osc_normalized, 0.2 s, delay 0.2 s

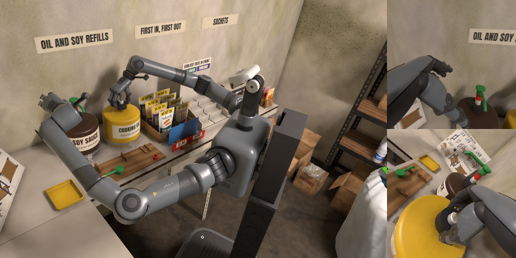R 695 -64 212, 1 1 -100, 32 95 1, 50, tips 17 11 124, 26 77 124, 6 77 125, -14 42 57. L 687 276 365, 37 -67 -65, -92 -17 -35, 96, tips 17 13 122, 29 -106 123, 6 -107 125, -18 -107 121. Base. Camera -117 908 957, 31 -76 -57, -89 -45 11

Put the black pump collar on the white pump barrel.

[0.000, 0.000, 0.000, 0.002, -0.006, -0.022, 0.27, 0.000, 0.000, 0.000, 0.000, 0.000, 0.000, 0.000, 0.000, 0.000, 0.000, 0.000, 0.000, 0.000, 0.000, 0.000, 0.000, 0.000, 0.000, -1.00, 0.000, 0.000, 0.000, 0.000, 0.000, 0.000, 0.000, 0.000, 0.000, 0.000, 0.000, 0.000, 0.000, 0.000, 0.000]
